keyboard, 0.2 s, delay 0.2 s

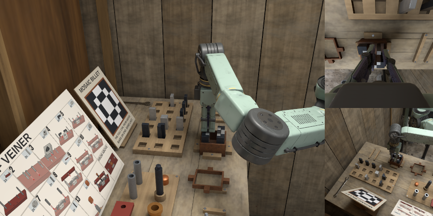R 129 592 957, 0 100 0, 19 0 98, 19. Base. Camera 675, -2 48 88, 100 4 0

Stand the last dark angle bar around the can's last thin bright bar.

> a30 r6 w6 z17
